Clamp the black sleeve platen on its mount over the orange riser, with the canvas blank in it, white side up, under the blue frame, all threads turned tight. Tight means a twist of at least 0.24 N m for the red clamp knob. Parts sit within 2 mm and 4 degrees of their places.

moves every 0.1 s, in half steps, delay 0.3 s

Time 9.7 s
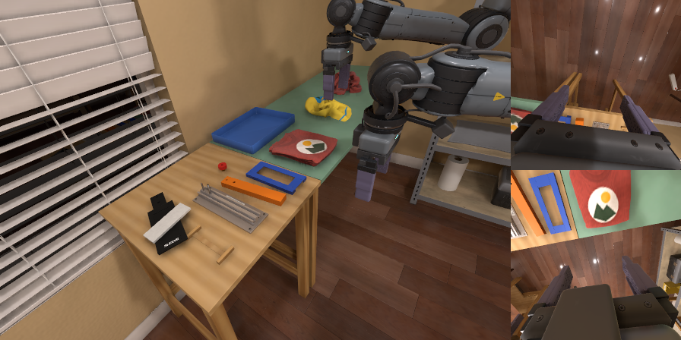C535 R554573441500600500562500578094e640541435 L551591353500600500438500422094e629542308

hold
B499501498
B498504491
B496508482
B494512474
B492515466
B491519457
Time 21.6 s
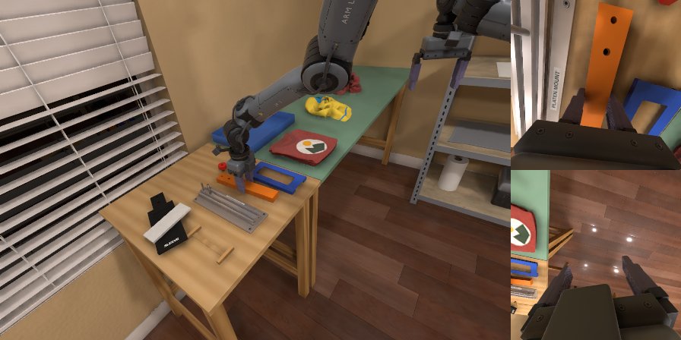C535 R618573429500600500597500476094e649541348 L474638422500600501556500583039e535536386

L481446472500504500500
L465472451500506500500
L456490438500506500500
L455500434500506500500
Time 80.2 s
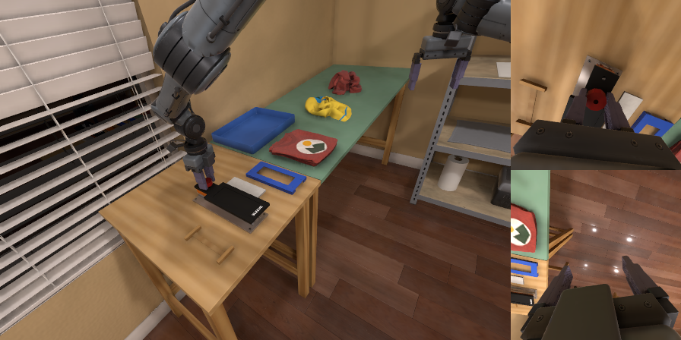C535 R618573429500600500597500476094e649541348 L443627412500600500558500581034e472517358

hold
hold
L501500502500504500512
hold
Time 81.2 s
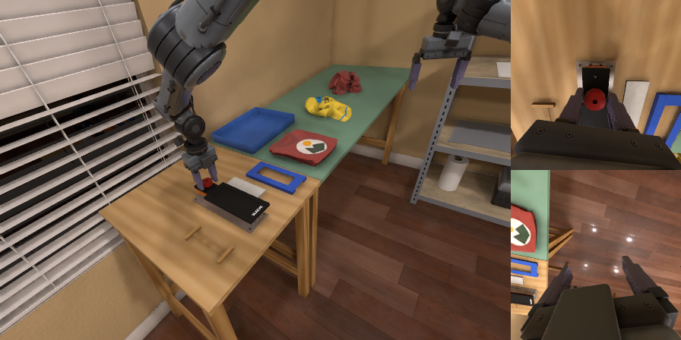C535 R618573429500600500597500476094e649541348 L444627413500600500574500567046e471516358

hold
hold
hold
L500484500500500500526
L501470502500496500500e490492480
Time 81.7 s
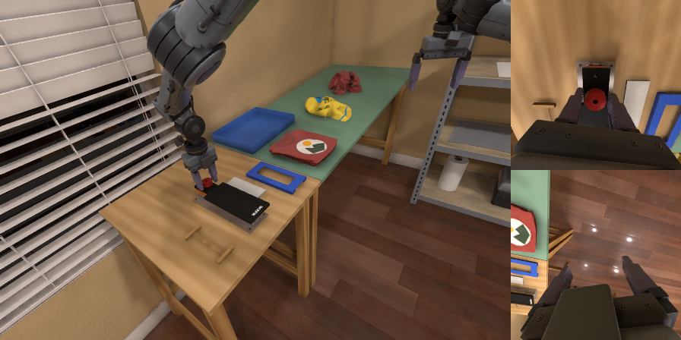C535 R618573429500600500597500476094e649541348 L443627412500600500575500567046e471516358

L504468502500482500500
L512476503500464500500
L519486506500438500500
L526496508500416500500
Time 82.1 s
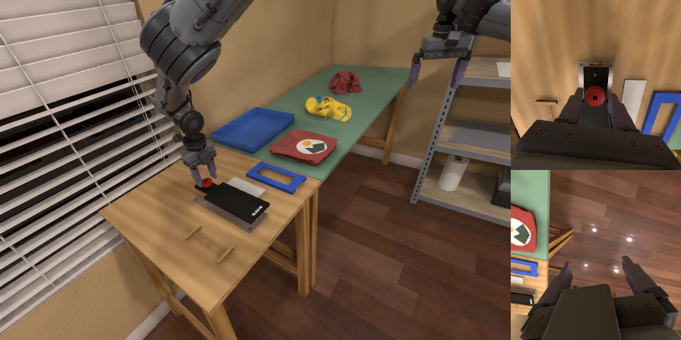C535 R618573429500600500597500476094e649541348 L444622413500600500570500571052e470514355

L530502510500406500500
L531500511500400500500e533538490
L530500513500398500500e537540492
L531502511500398500500e538540494
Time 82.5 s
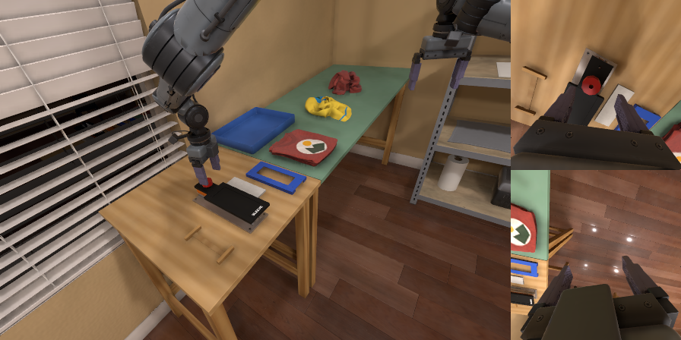C535 R618573429500600500597500476094e649541348 L450620415499600500510500599072e472519352

L531500511500398500500e539538495
L531500511500398500500e543538497
L531500511500398500500e547538499
L531500511500398500500e551538501
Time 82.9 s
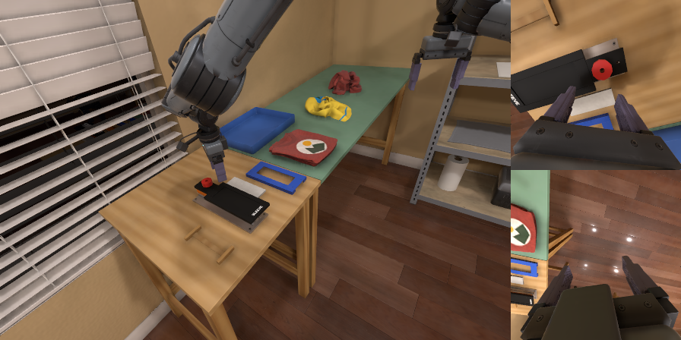C535 R618573429500600500597500476094e649541348 L457620417500600500436500577072e481528350

L528500511500398500500e555538503
L530502513500400500500e561536504
L531502511500400500500
L531502511500400500500
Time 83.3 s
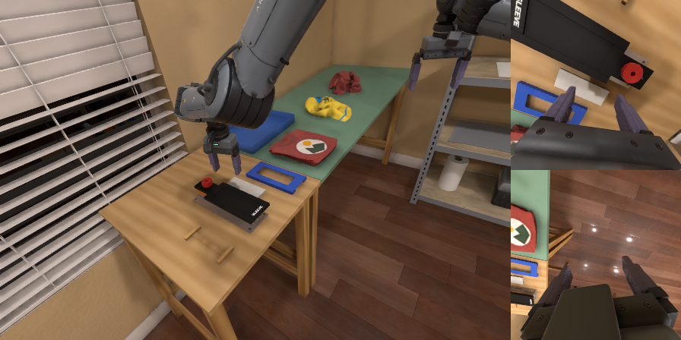C535 R618573429500600500597500476094e649541348 L463620419500600500402500519072e492536350

L527510509500406500500
L524522509500416500500
L519544506498438501500
L512558503498464501500
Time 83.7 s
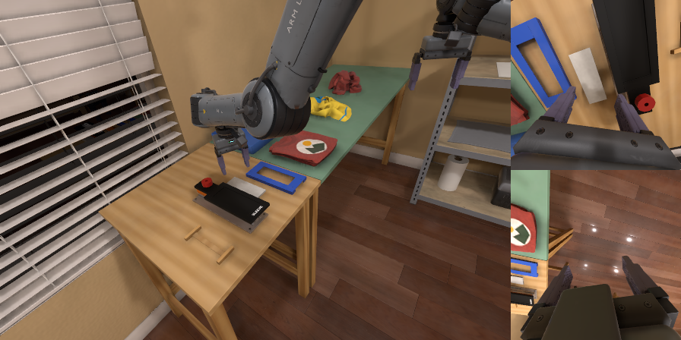C535 R618573429500600500597500476094e649541348 L469621421501600500415500447072e506543351

L504548502500484500500
L498528501
L498512501501500502500
L500504500
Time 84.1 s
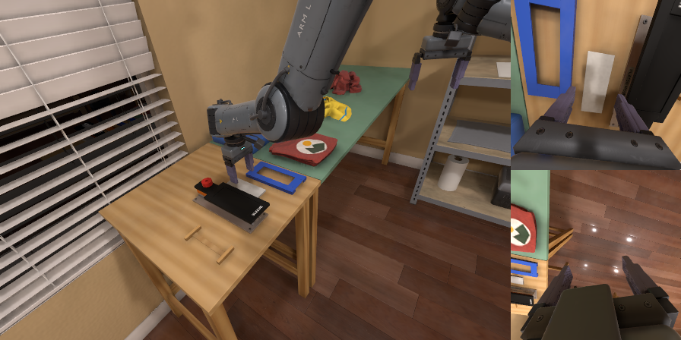C535 R618573429500600500597500476094e649541348 L472632422501600499437500422072e508544352

hold
hold
L500512500
L500526500
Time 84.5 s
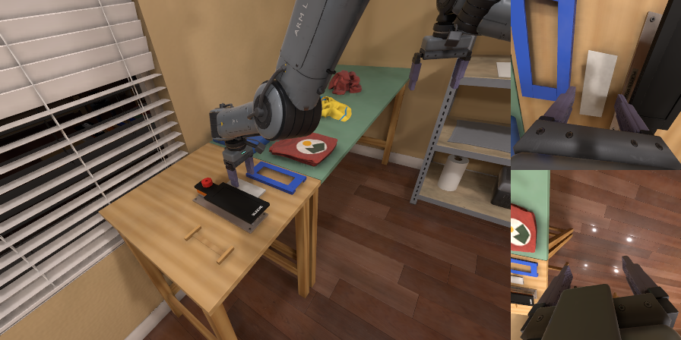C535 R618573429500600500597500476094e649541348 L472633422500600499437499422072e508543352

L500536500
L500540500
L498532501
L500518500
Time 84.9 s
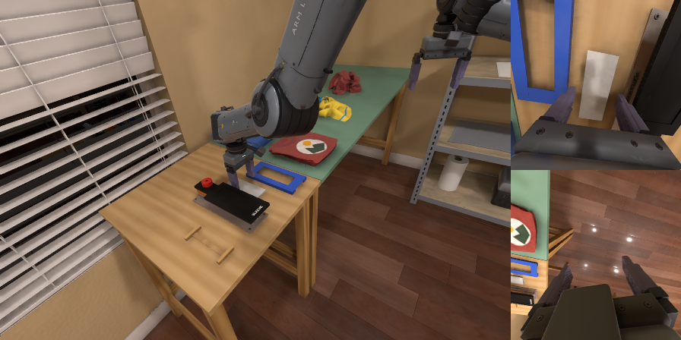C535 R618573429500600500597500476094e649541348 L472638422500600499437499422072e506543353

L500508500
hold
hold
L500498500502500499479
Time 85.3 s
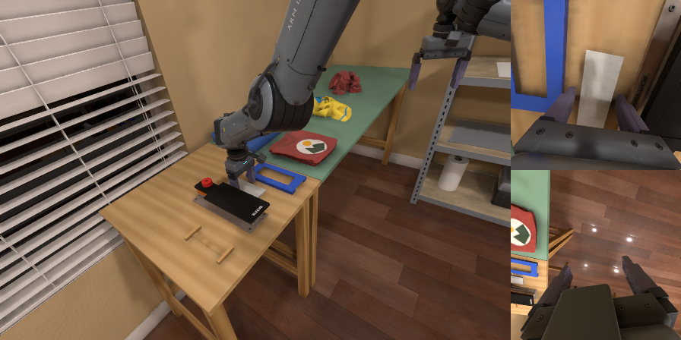C535 R618573429500600500597500476094e649541348 L472643422500600499437499422072e505542356

hold
L500500500500500500500
hold
hold
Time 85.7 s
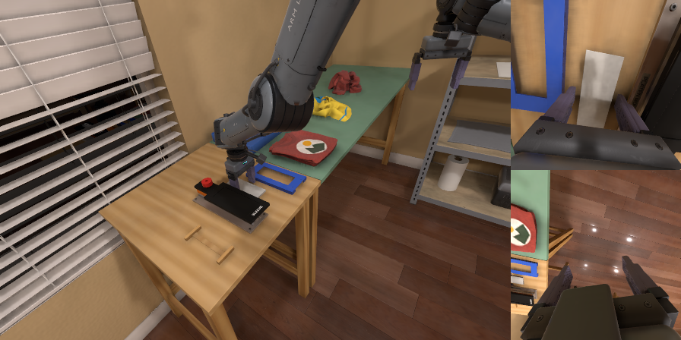C535 R618573429500600500597500476094e649541348 L472643422501600500437500422072e505542355

hold
hold
hold
L500484500
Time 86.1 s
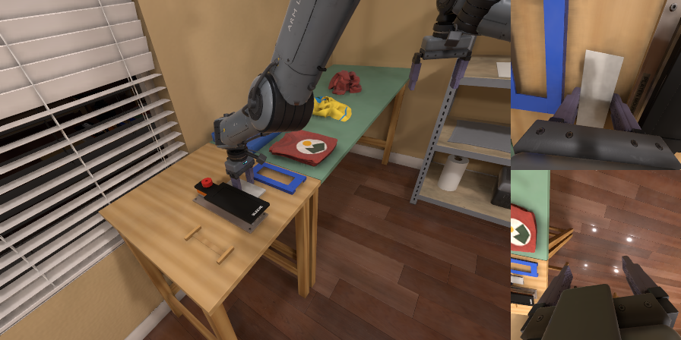C535 R618573429500600500597500476094e649541348 L472643422500600500437500422055e505542356

L500466500
L499442496
L499428488
L495438471
L494460449
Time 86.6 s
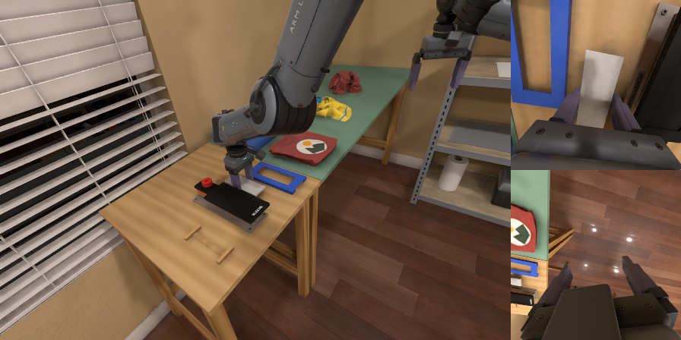C535 R618573429500600500597500476094e649541348 L472636422500600500437500422055e507543352

L491482429
L490496417
L489502416
L491504422499500498500e509500453
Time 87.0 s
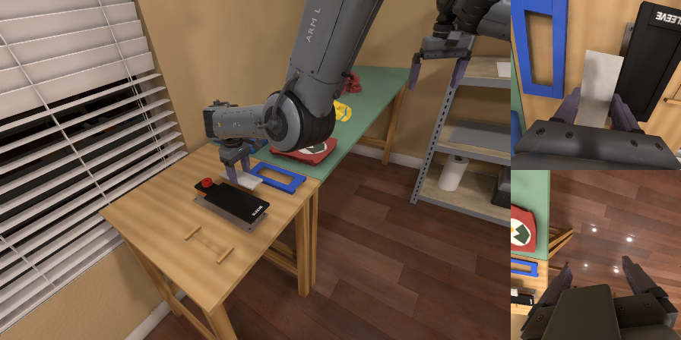C535 R618573429500600500597500476094e649541348 L470626409500600500437500422055e513546343

L491506439
L493508460
L498508481
L500506493
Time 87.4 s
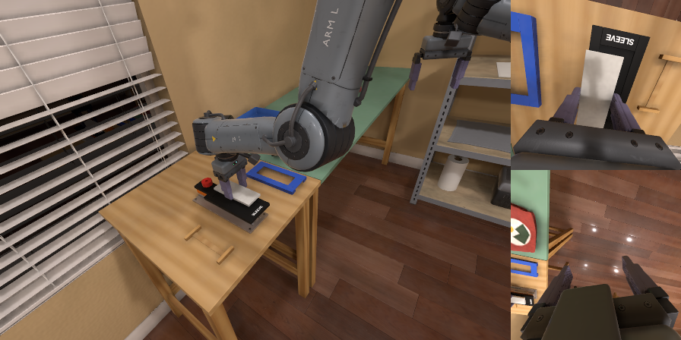C535 R618573429500600500597500476094e649540348 L468627394501600500437500422055e516546332

hold
hold
hold
L501500502
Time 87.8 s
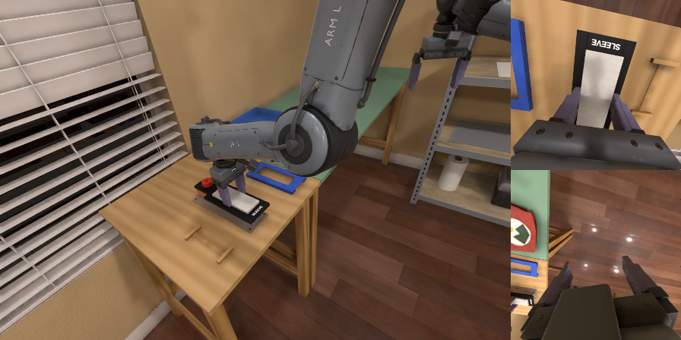C535 R618573429500600500597500476094e649541348 L468628392501600499437500422055e516546330

L500502503
hold
L500502500
L500506500
L500508500
hold
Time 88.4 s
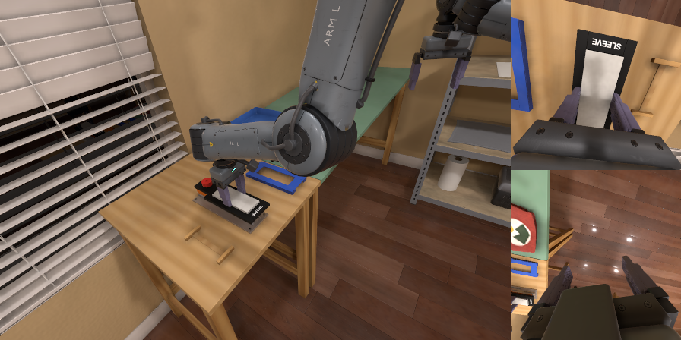C535 R618573429500600500597500476094e649541348 L468628393501600500437500422055e515546330

L500502500
L500502500
hold
hold
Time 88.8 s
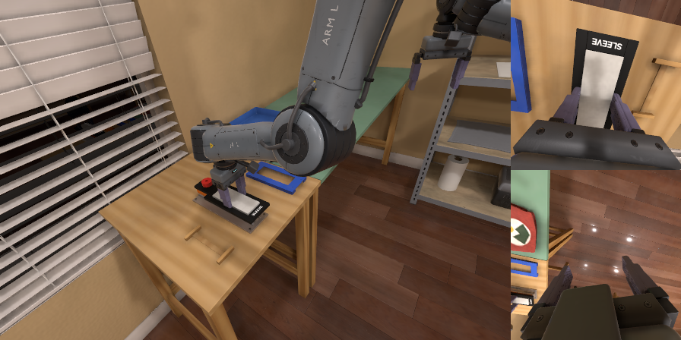C535 R618573429500600500597500476094e649541348 L468629393501600499437500422055e515546330

L500502500501500502511
hold
L500502500500500500500
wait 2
L500500500
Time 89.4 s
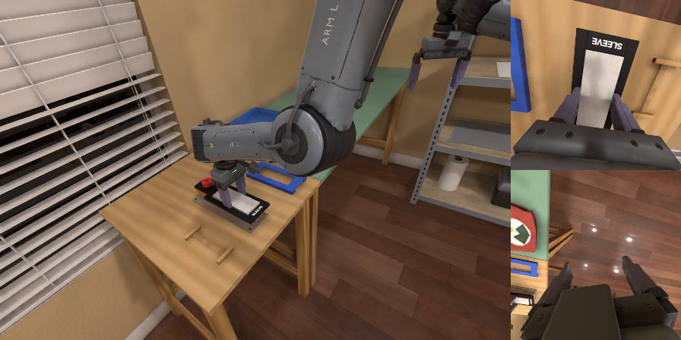C535 R618573429500600500597500476094e649541348 L468629393501600499437500422055e515546330

hold
hold
L506484508
L516470521500500500472
L533472543
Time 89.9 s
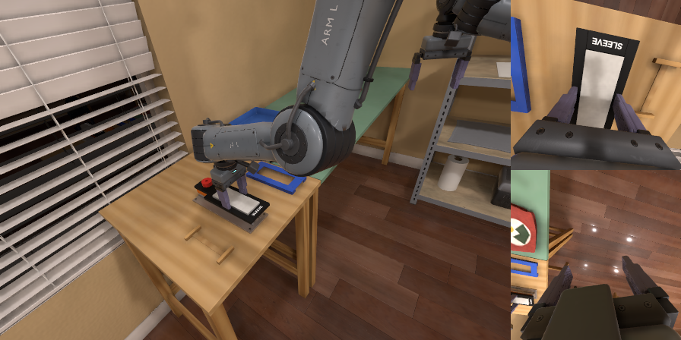C535 R618573429500600500597500476094e649541348 L468630393501600499437500422066e515546330

L549480561
L562490579
L568498589
L569504588
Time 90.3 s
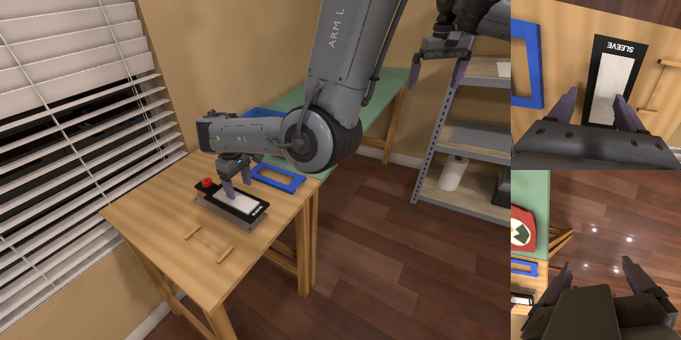C535 R618573429500600500597500476094e649541348 L475624401501600499437500422066e520547335

L566508583
L552524566
L534536545
L516534521
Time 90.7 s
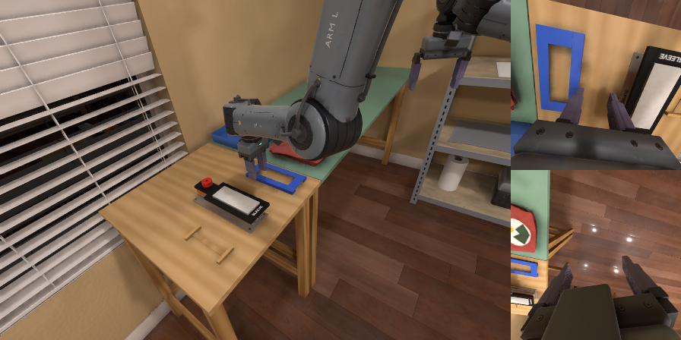C535 R618573429500600500597500476094e649541348 L490625420500600499437499422038e521548344

L505522506
L500510500
hold
L500500500
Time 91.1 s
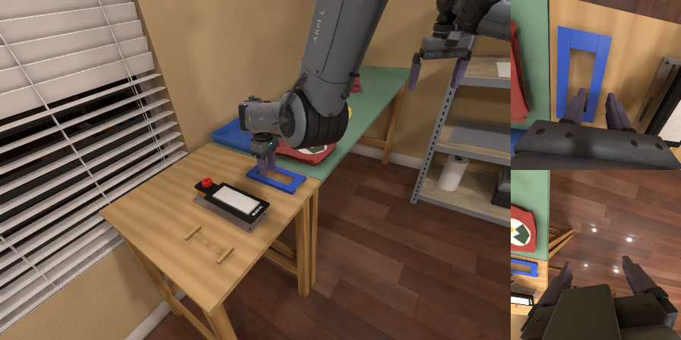C535 R618573429500600500597500476094e649541348 L495631427500600499437499422038e518547348

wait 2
L500512500
L501526502501500502500
L501536502
L500542500
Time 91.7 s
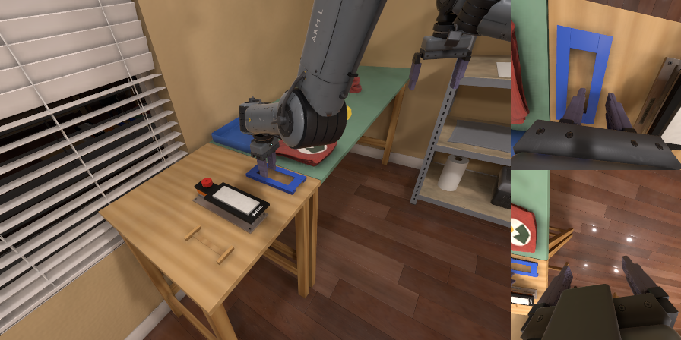C535 R618573429500600500597500476094e649541348 L495632427501600499437500422038e517547349

L500532500
L499518498
L499508498
hold
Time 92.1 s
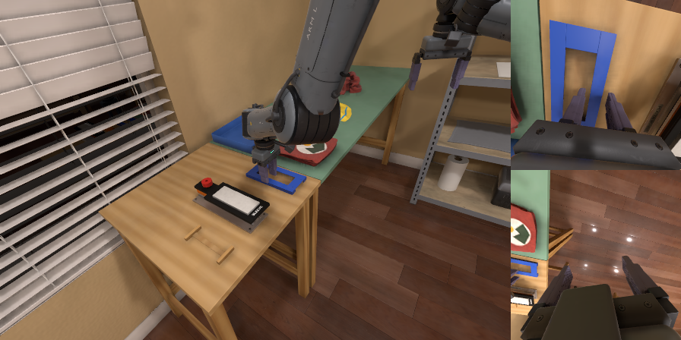C535 R618573429500600500597500476094e649541348 L495641427500600500437500422038e515546351

hold
L500500500500500500474
hold
hold
hold
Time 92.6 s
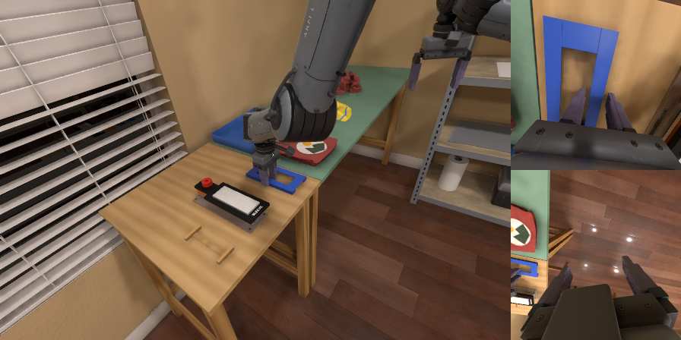C535 R618573429500600500597500476094e649541348 L495642427500600500437500422038e514546351

hold
hold
hold
hold
L500482500
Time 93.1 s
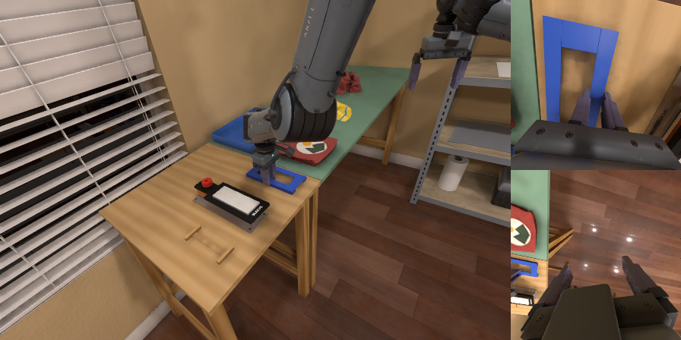C535 R618573429500600500597500476094e649541348 L495642427500600500437500422023e514546351

L501460502
L501434502e514506482
L499414498
L489414488
L479430473
